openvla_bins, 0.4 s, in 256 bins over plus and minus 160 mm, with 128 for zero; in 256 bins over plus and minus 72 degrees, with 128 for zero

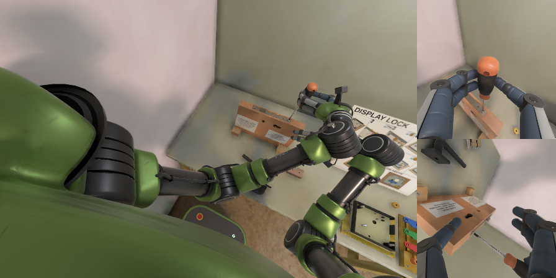R 357 -5 677, -78 -22 59, -56 -17 -81, 90, tips 0 -54 145, 12 53 147, -12 53 146. L 354 -155 602, -18 -64 74, 98 -16 10, 25, tips 0 21 144, 12 -21 146, -12 -20 146. Base. Camera 825, 0 -48 -88

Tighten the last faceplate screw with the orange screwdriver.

128 128 128 128 128 128 181 128 128 128 128 128 128 128 128 128 127 132 135 129 136 142 20 128 128 128 128 128 128 128 128 128 128 128 128
